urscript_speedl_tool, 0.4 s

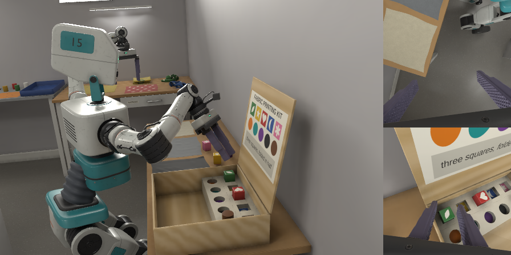R 105 482 1076, 51 81 -27, -43 -2 -90, 43. L -380 334 1820, 0 100 -1, -82 -1 -57, 128. Base. Camera 642, -2 33 94, 100 5 0

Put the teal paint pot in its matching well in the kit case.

speedl(in_tool([-0.016, -0.056, -0.013, -0.24, 0.10, 0.32]), a=5) # right
rq_move(169) # right
speedl(in_tool([0.000, 0.000, 0.000, 0.00, 0.00, 0.00]), a=5) # left
rq_move(0) # left
set_base([0.000, 0.000, 0.000])
